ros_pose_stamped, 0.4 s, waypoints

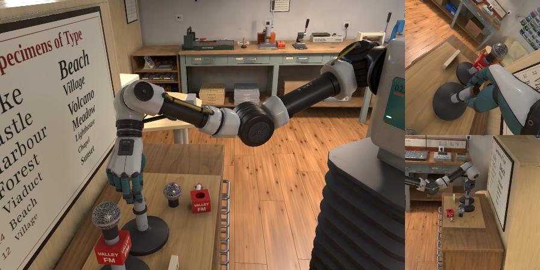R 637 -220 150, 0 0 -100, 44 90 -1, 17, tips 16 29 124, 24 62 125, 6 62 125, -10 40 64, -21 39 57. Base. Camera 717 385 597, -35 -82 -45, -92 40 -3
pose: {position: {x: 0.6374, y: -0.2196, z: 0.1497}, orientation: {x: -0.227, y: -0.974, z: 0.003, w: 0.001}}
gripper: {position: 0.0174}
thumb: {thumb_x: 0.0161, thumb_y: 0.0294, thumb_z: 0.1243}
index: {index_x: 0.0238, index_y: 0.0617, index_z: 0.1252}
middle: {middle_x: 0.0059, middle_y: 0.0620, middle_z: 0.1253}
ring: {ring_x: -0.0097, ring_y: 0.0399, ring_z: 0.0639}
little: {little_x: -0.0209, little_y: 0.0394, little_z: 0.0573}
base: {forward: 0.0000, left: 0.0000, turn_left: 0.000}

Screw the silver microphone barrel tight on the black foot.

pose: {position: {x: 0.6373, y: -0.2192, z: 0.1497}, orientation: {x: -0.492, y: -0.871, z: 0.004, w: 0.002}}
gripper: {position: 0.0024}
thumb: {thumb_x: 0.0179, thumb_y: 0.0586, thumb_z: 0.1124}
index: {index_x: 0.0215, index_y: 0.0473, index_z: 0.1196}
middle: {middle_x: 0.0059, middle_y: 0.0465, middle_z: 0.1178}
ring: {ring_x: -0.0096, ring_y: 0.0399, ring_z: 0.0597}
little: {little_x: -0.0209, little_y: 0.0394, little_z: 0.0546}
base: {forward: 0.0000, left: 0.0001, turn_left: 0.000}
